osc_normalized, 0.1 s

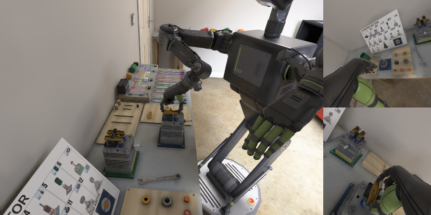R 439 -65 173, 2 0 -100, 86 -50 2, 38, tips 15 12 124, 15 84 126, 6 45 63, -10 43 56, -22 42 51. L 405 345 339, 0 0 -100, -100 0 0, 96, tips 15 12 123, 21 -106 124, 4 -106 125, -13 -107 122, -28 -104 102. Base. Camera 780 530 652, -36 -74 -56, -90 43 2

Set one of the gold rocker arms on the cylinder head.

[-0.003, 0.002, -0.014, 0.000, 0.000, 0.000, 0.54, 0.000, 0.000, 0.000, 0.000, 0.000, 0.000, 0.000, 0.000, 0.000, 0.000, 0.000, 0.000, 0.000, 0.000, 0.000, -0.002, 0.001, 0.000, 0.000, 0.000, 0.000, -1.00, 0.000, 0.000, 0.000, 0.000, 0.000, 0.000, 0.000, 0.000, 0.000, 0.000, 0.000, 0.000, 0.000, 0.000, 0.000, 0.000, 0.000, 0.000]
